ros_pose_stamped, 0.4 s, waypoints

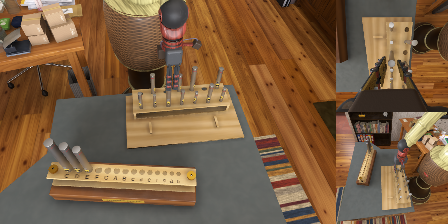R 498 -137 201, 0 0 -100, -93 37 0, 34. Camera 1012 -478 860, -49 32 -81, 52 85 2
pose: {position: {x: 0.4977, y: -0.1370, z: 0.2006}, orientation: {x: -0.560, y: 0.829, z: 0.001, w: 0.000}}
gripper: {position: 0.0343}

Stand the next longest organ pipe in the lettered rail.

pose: {position: {x: 0.4981, y: -0.1366, z: 0.2002}, orientation: {x: -0.560, y: 0.829, z: 0.002, w: -0.001}}
gripper: {position: 0.0003}
